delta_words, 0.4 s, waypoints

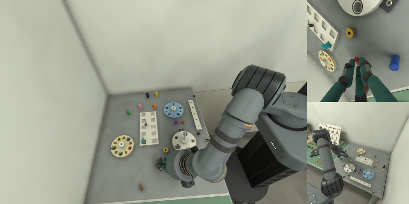R -26 667 221, -48 83 30, 86 51 -4, 15. Base. Camera 711, -7 74 67, 100 9 0

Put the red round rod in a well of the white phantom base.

R right 8 up 1 away 9 tipaway 12 ccw 9 tipright 9 close 5 B500500500
